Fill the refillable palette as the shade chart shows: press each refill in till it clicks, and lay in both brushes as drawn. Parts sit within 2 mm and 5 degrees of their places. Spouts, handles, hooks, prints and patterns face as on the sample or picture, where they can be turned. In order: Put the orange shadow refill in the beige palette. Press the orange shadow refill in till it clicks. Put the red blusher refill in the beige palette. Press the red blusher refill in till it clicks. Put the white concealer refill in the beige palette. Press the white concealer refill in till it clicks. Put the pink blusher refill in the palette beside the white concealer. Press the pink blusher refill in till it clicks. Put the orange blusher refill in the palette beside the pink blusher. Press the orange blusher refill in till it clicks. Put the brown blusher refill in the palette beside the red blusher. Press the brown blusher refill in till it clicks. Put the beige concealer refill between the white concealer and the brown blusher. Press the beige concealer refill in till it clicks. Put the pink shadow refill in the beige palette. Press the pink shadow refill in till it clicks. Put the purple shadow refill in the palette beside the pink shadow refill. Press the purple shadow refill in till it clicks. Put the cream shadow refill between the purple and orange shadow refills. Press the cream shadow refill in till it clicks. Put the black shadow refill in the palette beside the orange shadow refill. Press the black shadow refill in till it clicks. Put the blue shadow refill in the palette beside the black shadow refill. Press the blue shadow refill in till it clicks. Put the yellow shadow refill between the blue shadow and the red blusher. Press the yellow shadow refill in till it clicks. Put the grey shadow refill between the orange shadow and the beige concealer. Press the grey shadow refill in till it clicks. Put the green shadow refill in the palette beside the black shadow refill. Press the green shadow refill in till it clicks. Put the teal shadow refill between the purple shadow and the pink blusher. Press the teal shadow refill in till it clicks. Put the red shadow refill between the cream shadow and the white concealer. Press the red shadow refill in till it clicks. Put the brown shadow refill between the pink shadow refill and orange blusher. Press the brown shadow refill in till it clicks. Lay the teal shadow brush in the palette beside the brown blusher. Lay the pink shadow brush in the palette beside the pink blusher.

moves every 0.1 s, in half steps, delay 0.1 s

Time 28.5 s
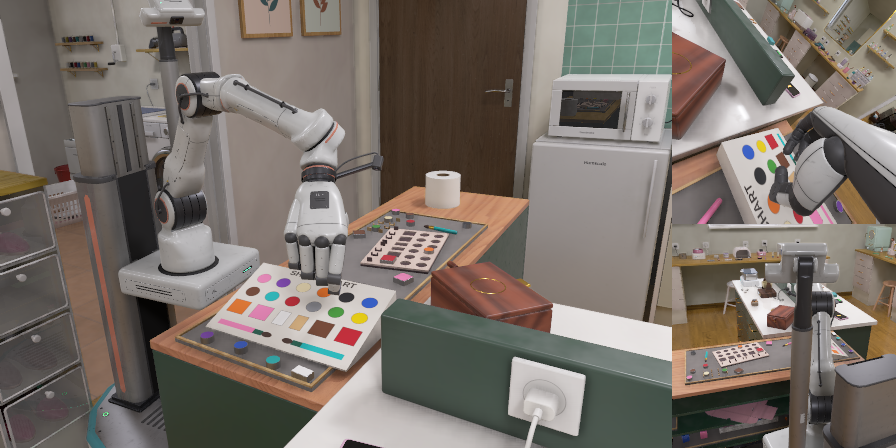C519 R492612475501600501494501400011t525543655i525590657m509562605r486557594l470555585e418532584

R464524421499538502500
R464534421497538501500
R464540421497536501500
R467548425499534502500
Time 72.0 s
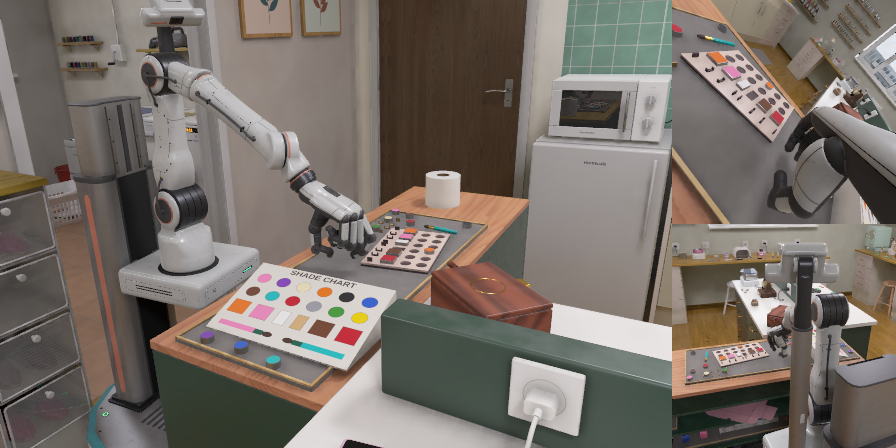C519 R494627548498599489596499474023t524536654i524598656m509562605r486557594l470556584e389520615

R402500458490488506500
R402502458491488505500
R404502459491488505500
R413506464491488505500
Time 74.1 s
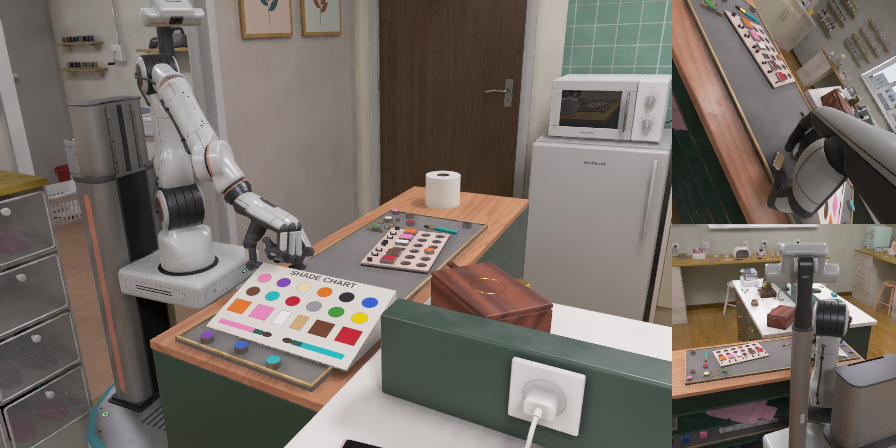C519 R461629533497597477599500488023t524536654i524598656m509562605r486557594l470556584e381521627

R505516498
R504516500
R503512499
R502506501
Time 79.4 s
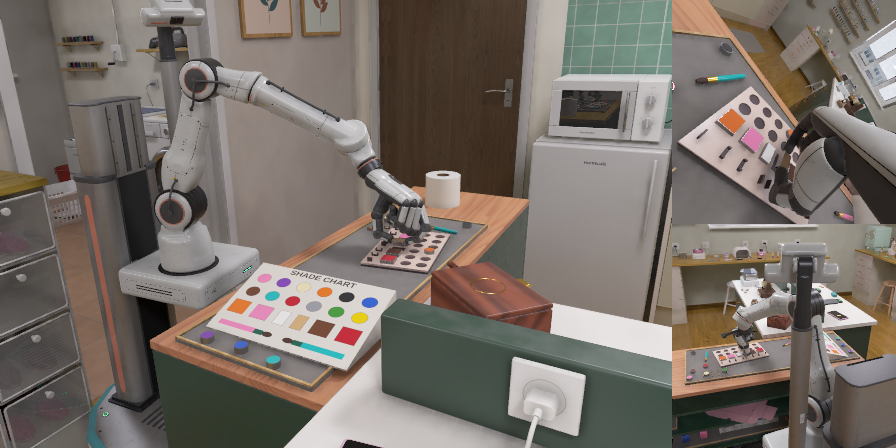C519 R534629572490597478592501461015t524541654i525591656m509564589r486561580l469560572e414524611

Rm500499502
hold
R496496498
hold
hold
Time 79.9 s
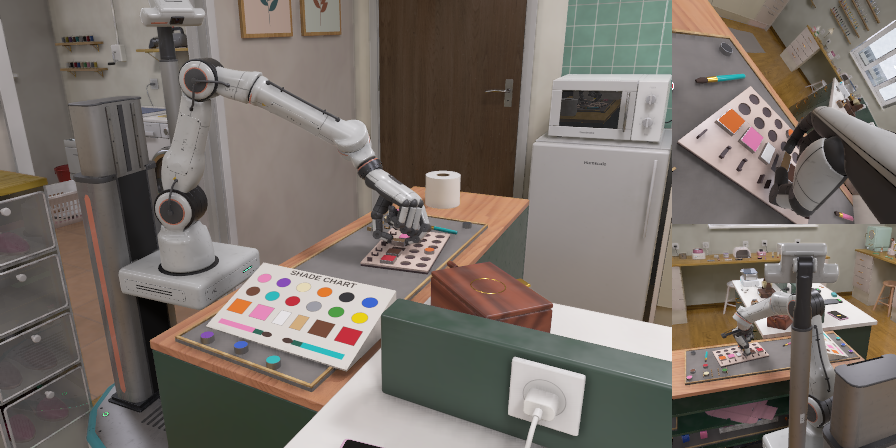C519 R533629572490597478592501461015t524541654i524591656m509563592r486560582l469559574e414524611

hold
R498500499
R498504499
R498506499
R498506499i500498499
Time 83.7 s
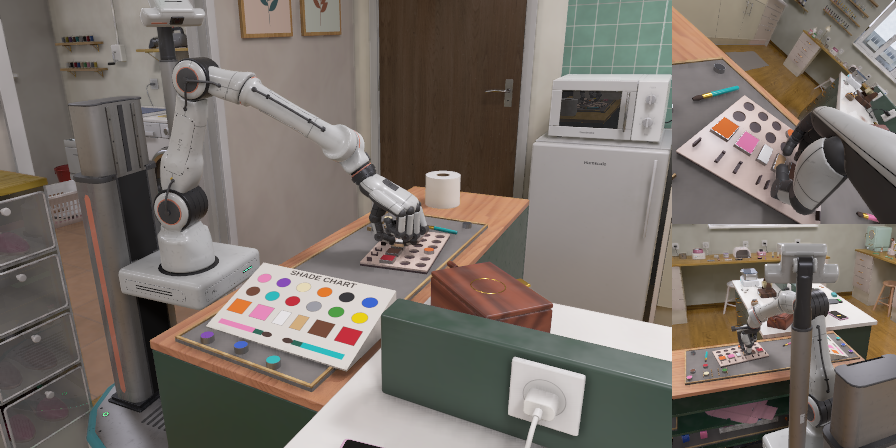C519 R534629572499600500592501461012t524544655i525591656m509562605r486557594l470555585e411524608

R503490541500478500500t500500499i500499500
R505496560500470500500t500503500i501495501
R504498571500466500500t500502500i500496500
R504498575500464500500i500498500
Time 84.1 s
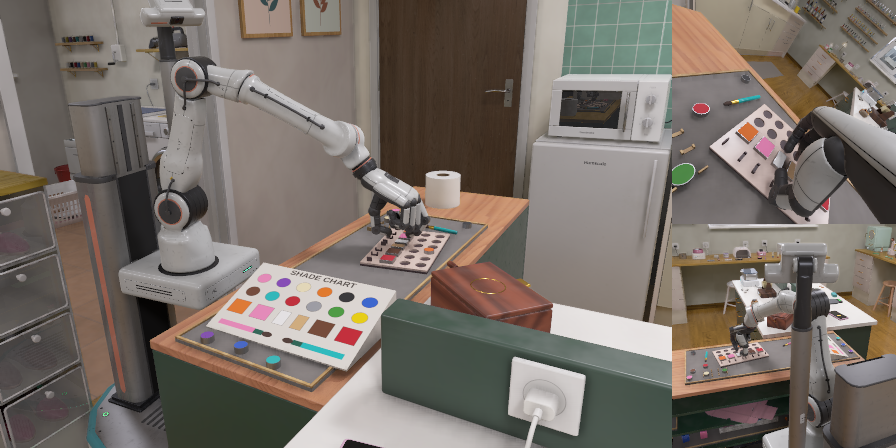C519 R535628584499600499598501481016t524540655i524594657m509562605r486557594l470555585e409523610

R506498576503462499500t500501500
R506500576503462499500
R506500576503462499500
R505498578503462499500
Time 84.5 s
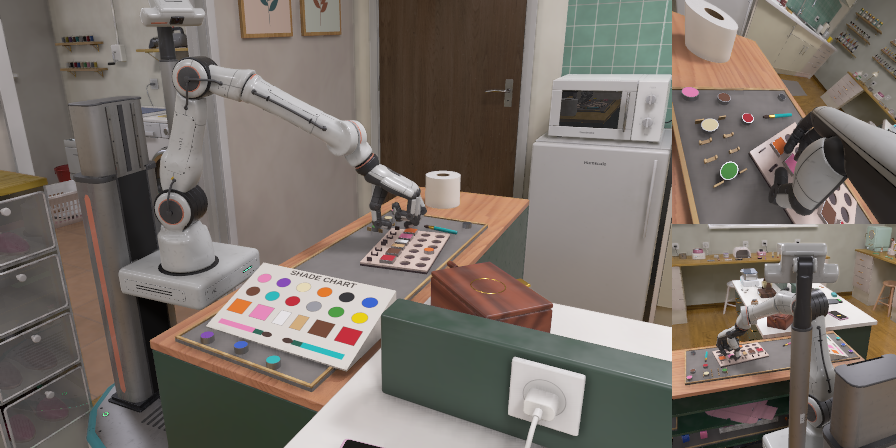C519 R536628598499600499600501506015t524541655i524593657m509562605r486557594l470555585e410523611

R504498575502464501500
R504498575504464502500
R506498576504462500500
R506500576503462499500
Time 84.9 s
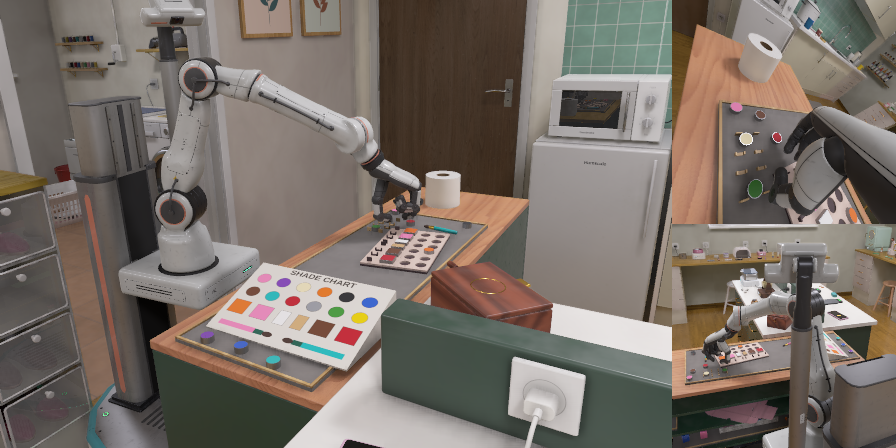C519 R538627615499600499594501534015t524541655i524593657m509562605r486557594l470555585e413524612

R504498575503464499500
R504500577504464502500
R506498576504462502500
R504500575503462499500
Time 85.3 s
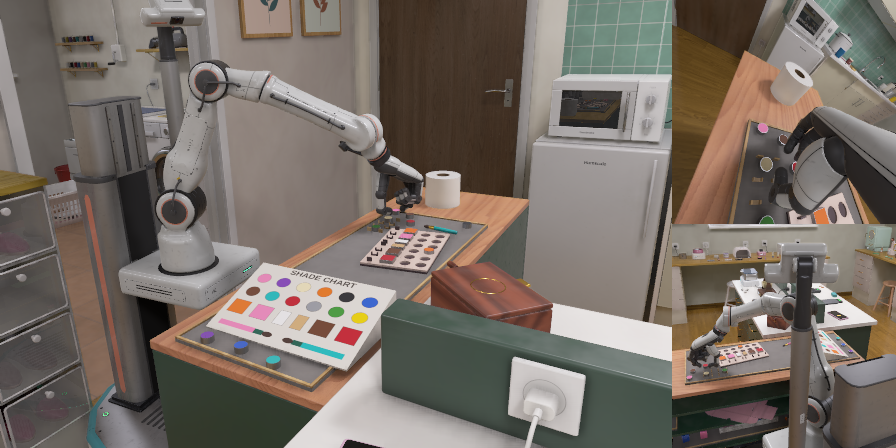C519 R539628632499600499581502559015t524541655i524593657m509562605r486557594l470555585e418526614

R504500571503464499500
R504502566502468501500
R502504547502476501500
R499504530504486500500
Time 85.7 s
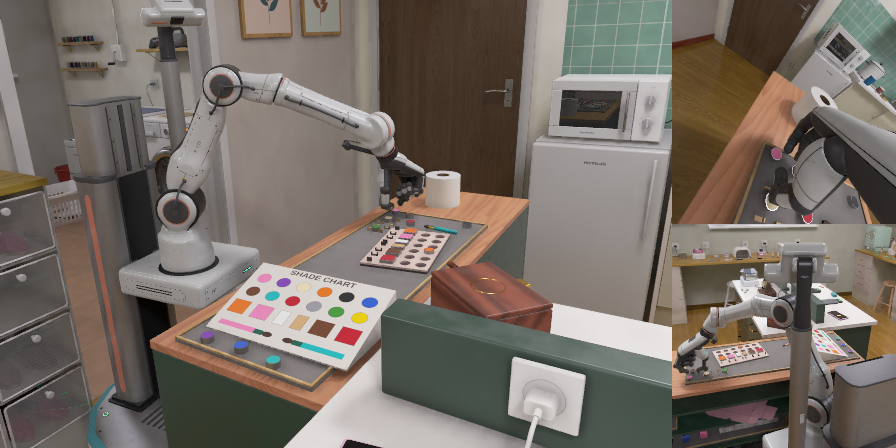C519 R541628648499600498562502579015t524541655i524593657m509562605r486557594l470555585e427530617

R498500513504494500500
R498500504
hold
hold
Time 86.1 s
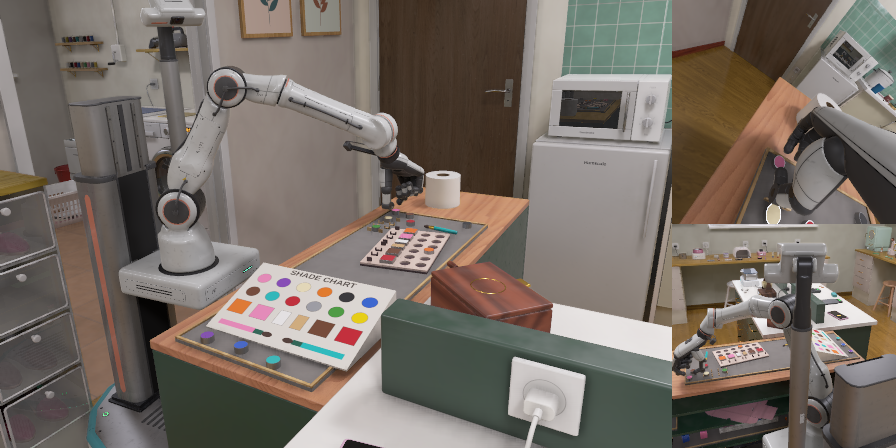C519 R541629650499600500559501580015t524541655i524593657m509562605r486557594l470555585e428530617

R500506500
R501516503
R502520505
R502518505
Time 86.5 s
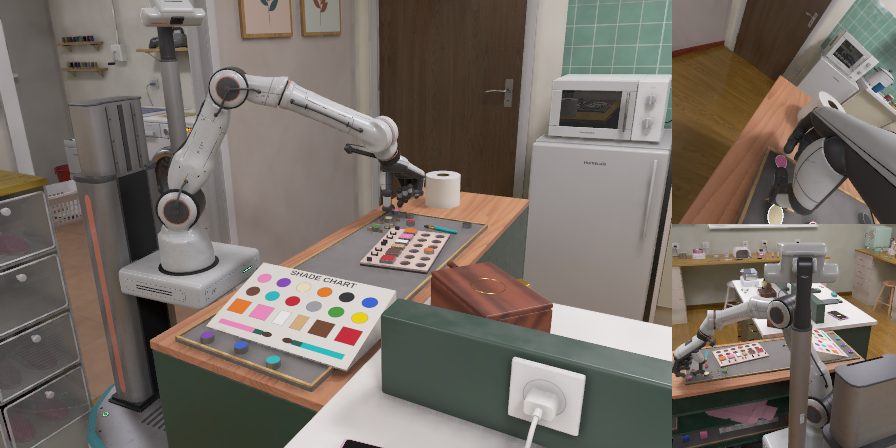C519 R542631650499600500560501580015t524541655i524593657m509562605r486557594l470555585e429531617

R499514502
R497510501t500502500i500497500
R498506499t500504500i500499500
hold
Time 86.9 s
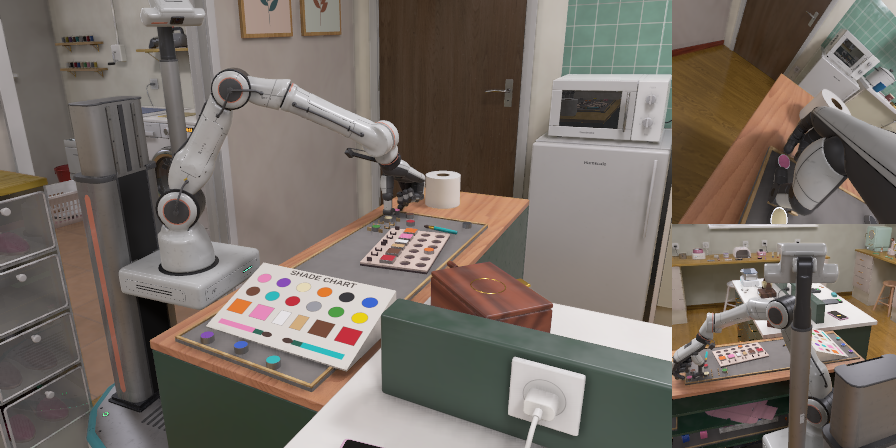C519 R542634651499600500560500580014t524542655i524592656m509562605r486557594l470555585e431531617

Rt500503500
Rt500498499
Rt500500499i500497500m500500498r500500498l500500498
Ri500496499m500500496r500500496l501500496
R496500498t500502499i500497499m500500495r500500496
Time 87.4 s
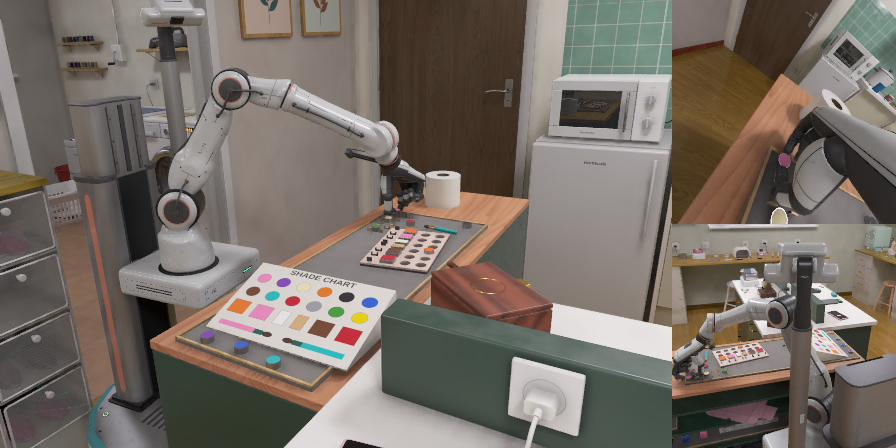C519 R542634651499600501560500580012t524543654i524592656m509562604r486557593l470556584e431532617

R495494497m500500495r500500496l501501497
R496484494m500500496r500501497l500501497
R501476489t500502500i500497500
R509474471m500500498r499501497l500501498
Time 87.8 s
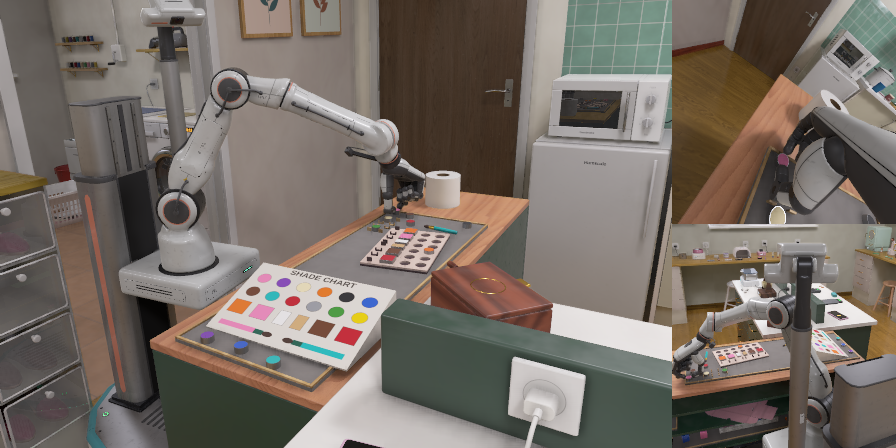C519 R542632650499600500560500580009t524545653i525590655m509562598r486557588l470557579e430531617

R518478449t500500501i500500501m500500508r500500506l500499506
R526486426t500503501i500497501
R530492413r500500506
R532496409t500504500i500496500
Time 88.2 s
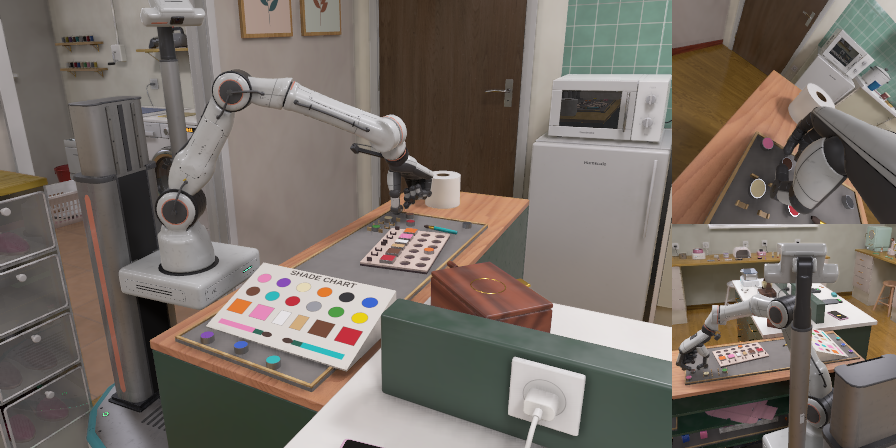C519 R547629638499600500560500580006t524547654i525588656m509562605r486557593l470556584e432532614

R533498407t500503500i501495500
R533500407498502499500t500503500
R533498407i501495500
R530498408t500503500i500495500
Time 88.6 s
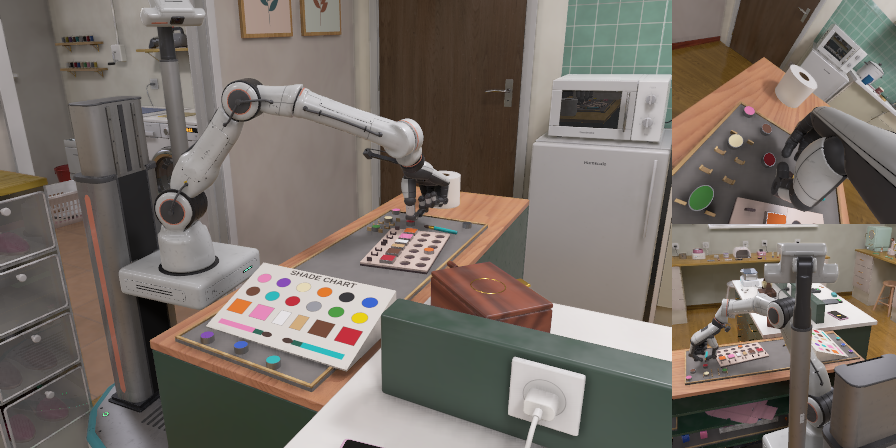C519 R555629618499600501560500580000t525551655i526583657m509562605r486557594l470556585e440538607

R530498408t500503500i500495500
R531500411t500503500i500495500
R529500421t500504500i501495500
R519500441t500504500
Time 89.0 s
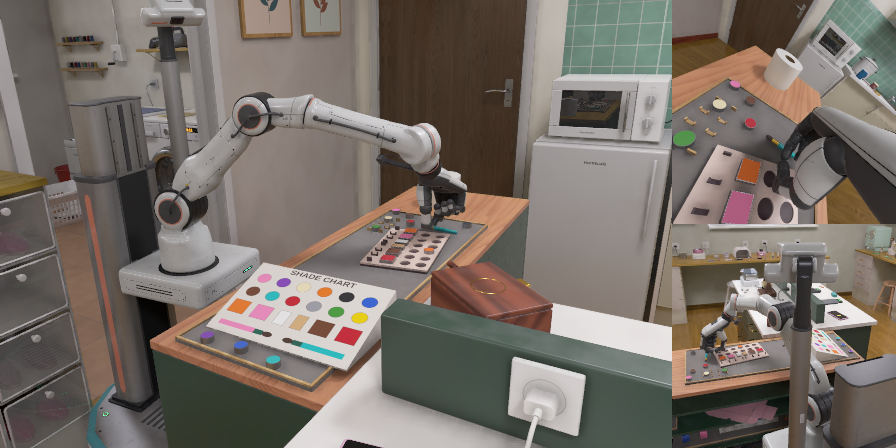C519 R562629598499600501560500580000t524554655i526577657m509562605r486557594l470556585e448546598

R511500463t500504500i500497500
R505500485t500500499i500498499
R500500496t500503498i500495497m500500498r500500498l500500498
Rt500502499i500496498m500499495r500500496l501500496
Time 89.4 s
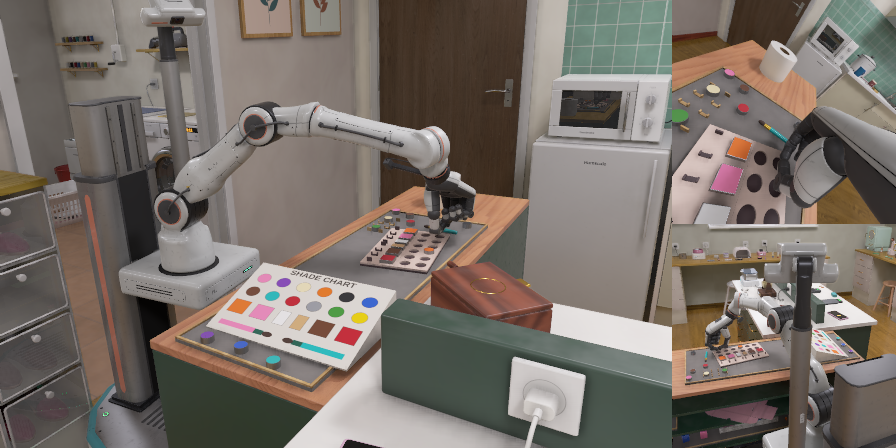C519 R565629591499600501560500580000t524556655i526575657m509562605r486557594l470556585e452552594

Rr500500496
R496496503i500498499m500500497r500500497
R494496513t500498499i500503499m500500499r500500499
R486494529t500490500i499512500m500500503r500500502l500500502
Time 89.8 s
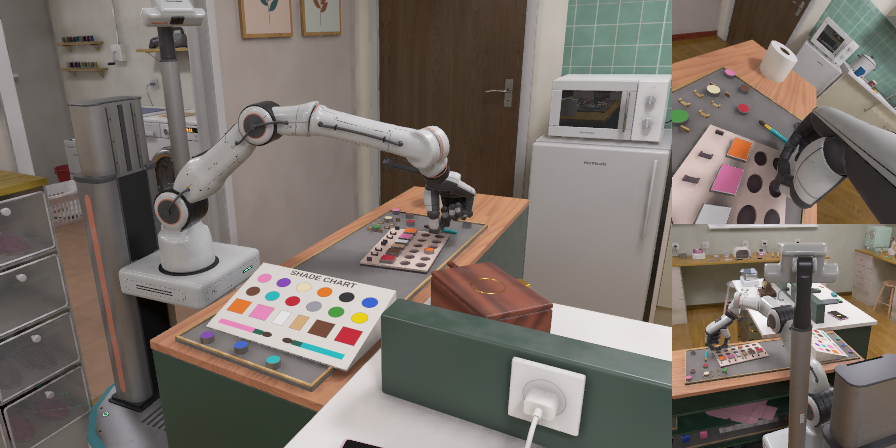C519 R564629591499600500560500580000t524556655i527574657m509561600r486557589l470556581e451551594

R476494555t500485500i498515500m500500503r500500503
R466492577t500487500i498515500m500500503r500500503l500500503
R461494592t500492501m500501503r500500503l500500502
R459496596t500497500
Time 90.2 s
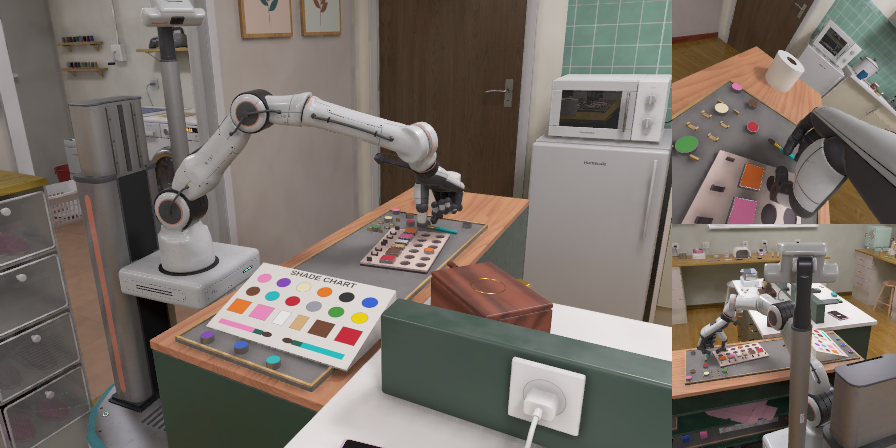C519 R559628605500600500560500580012t524542654i525591656m509561604r486557592l470556584e446544600

R458498599
R458498598
R460498598502498501500
R460498598
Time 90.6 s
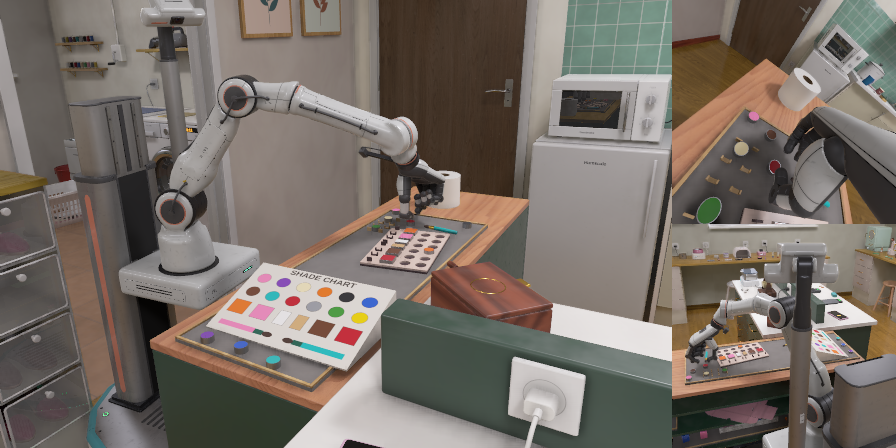C519 R550628626499600500560501580016t524540654i524593656m509562606r486557594l470556584e437536608

R460498594
R463498584
R473498562
R481500540
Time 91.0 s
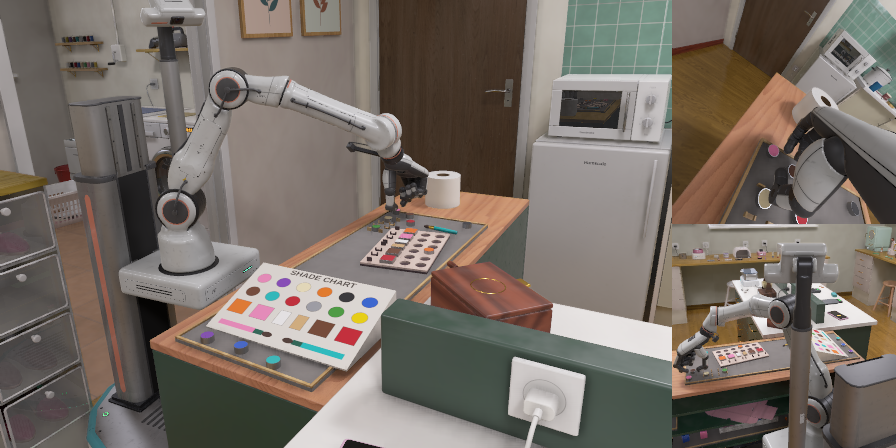C519 R543629646499600500560501580016t524540654i524593656m509562606r486557594l470556584e430531615

R491500515
R496498503
hold
hold
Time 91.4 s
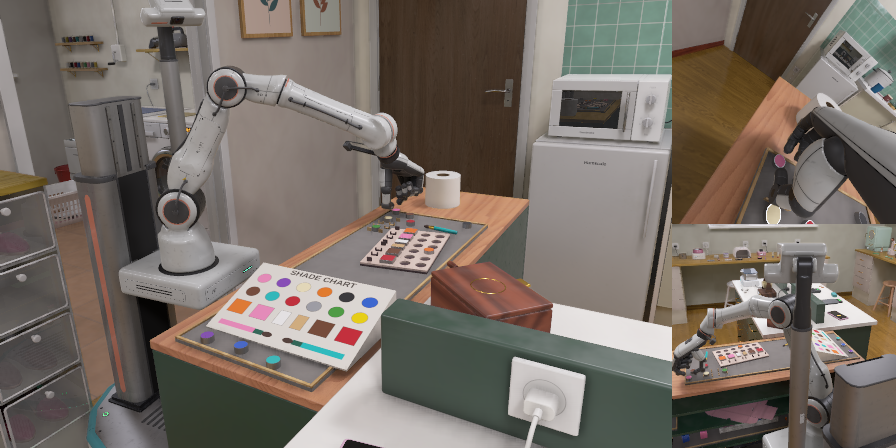C519 R541629650499600500560501580016t524540654i524593656m509562606r486557594l470556584e428530617

R499506502
R503516504
R502520505
R502518505
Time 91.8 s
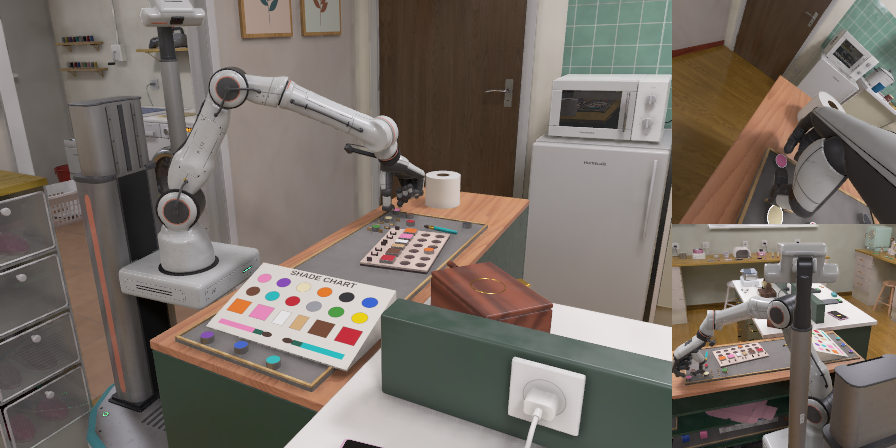C519 R542631650499600500560501580016t524540654i524593656m509562606r486557594l470556584e429531617

R500514504
R497512501t500505500i500498500
Rt500507500i500495500
R498500499
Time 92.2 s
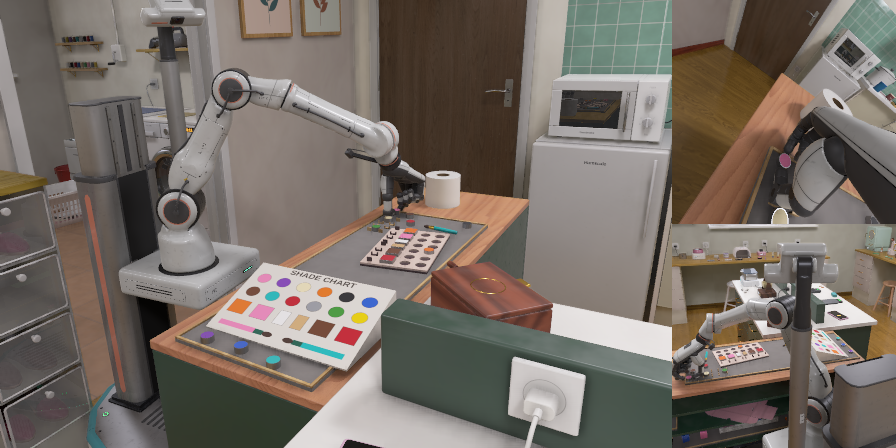C519 R542635651499600500560501580013t524543655i524593656m509562606r486557594l470556584e431532617

Rt500498500i500499500
Rt500499499i500498498m500500499r500500499
Rt501503498i501496498m500500496r500500496l500501497
Rt501507497i501493497m500499495l501501496
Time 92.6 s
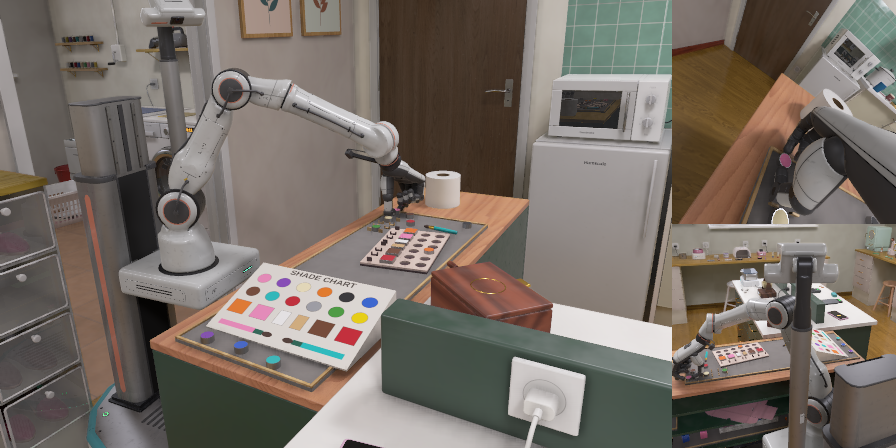C519 R542635651499600500560500580012t524543654i524592656m509562605r486557594l470556584e431532617

Rt501506498m500500495r500500496
Ri501492497m500500495r500500496l501501496
Rm500500496r500500496
Rm500500496r500500496l500501497
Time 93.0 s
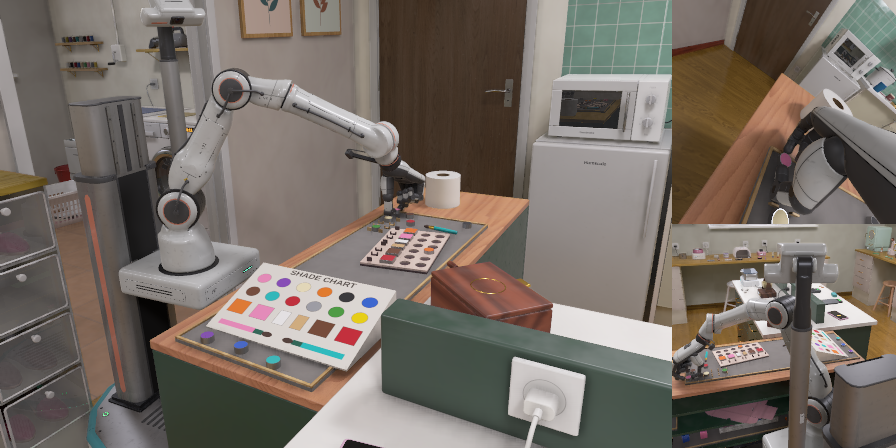C519 R542635651499600500560500580010t525545653i524592656m509562598r486557588l470557579e431532617

Rm500500496r500501496l500501497
Rm500500496r499501496l500501497
R497500496m500500496r499501496l500501497
Rt500504499m500501496r499501497l500501497
